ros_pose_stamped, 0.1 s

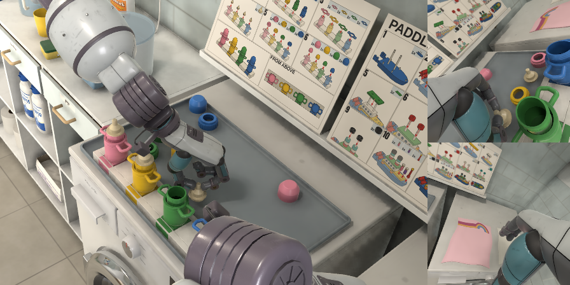R 770 -378 303, 0 0 -100, 100 0 0, 119, tips 21 -14 152, 30 130 154, 6 130 154. L 766 140 53, 2 0 -100, -98 18 -2, 0, tips 24 -41 133, 27 -69 135, 9 -54 92. Camera 531 -653 912, 23 71 -66, 96 -26 6
right_pose: {position: {x: 0.7704, y: -0.3777, z: 0.3031}, orientation: {x: 0.707, y: 0.707, z: 0.002, w: 0.001}}
right_gripper: {position: 0.1190}
right_thumb: {thumb_x: 0.0213, thumb_y: -0.0136, thumb_z: 0.1519}
right_index: {index_x: 0.0299, index_y: 0.1296, index_z: 0.1536}
right_middle: {middle_x: 0.0057, middle_y: 0.1303, middle_z: 0.1545}
left_pose: {position: {x: 0.7658, y: 0.1402, z: 0.0526}, orientation: {x: -0.641, y: 0.767, z: -0.006, w: 0.005}}
left_gripper: {position: 0.0003}
left_thumb: {thumb_x: 0.0239, thumb_y: -0.0411, thumb_z: 0.1327}
left_index: {index_x: 0.0273, index_y: -0.0694, index_z: 0.1351}
left_middle: {middle_x: 0.0089, middle_y: -0.0542, middle_z: 0.0917}

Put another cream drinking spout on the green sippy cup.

right_pose: {position: {x: 0.7696, y: -0.3778, z: 0.3035}, orientation: {x: 0.707, y: 0.707, z: 0.002, w: 0.001}}
right_index: {index_x: 0.0300, index_y: 0.1295, index_z: 0.1536}
right_middle: {middle_x: 0.0057, middle_y: 0.1302, middle_z: 0.1545}
left_pose: {position: {x: 0.7638, y: 0.1395, z: 0.0986}, orientation: {x: -0.641, y: 0.767, z: -0.004, w: 0.004}}
left_gripper: {position: 0.0000}
left_thumb: {thumb_x: 0.0249, thumb_y: -0.0461, thumb_z: 0.1317}
left_index: {index_x: 0.0280, index_y: -0.0660, index_z: 0.1339}
left_middle: {middle_x: 0.0089, middle_y: -0.0542, middle_z: 0.0877}
